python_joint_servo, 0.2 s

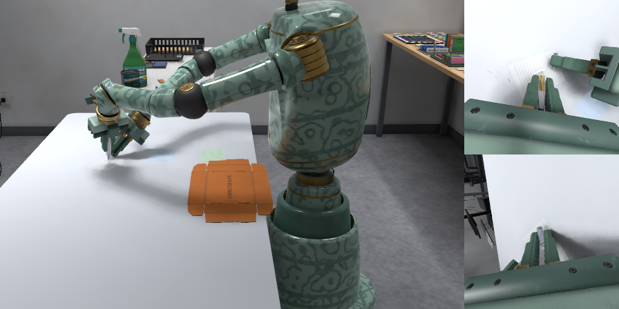R joints 78 16 -92 74 46 -49 148, 665 -9 781, 64 31 -70, -54 -46 -70, 10. L joints 81 13 -72 53 103 -78 2, 665 52 824, 17 -39 -90, -82 -56 10, 12. Torso joints 255. Base. Camera 307 1592 1405, -2 -93 -37, -100 2 0
right.servo_j([1.357, 0.285, -1.614, 1.289, 0.794, -0.849, 2.587])
right.gripper.move(0.010)
left.servo_j([1.416, 0.229, -1.263, 0.919, 1.790, -1.366, 0.027])
left.gripper.move(0.012)
torso.move(0.255)
base.move(0.000, 0.000, 0.000)

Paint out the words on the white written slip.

right.servo_j([1.355, 0.281, -1.617, 1.282, 0.797, -0.847, 2.583])
right.gripper.move(0.000)
left.servo_j([1.410, 0.223, -1.267, 0.930, 1.779, -1.359, 0.042])
left.gripper.move(0.000)
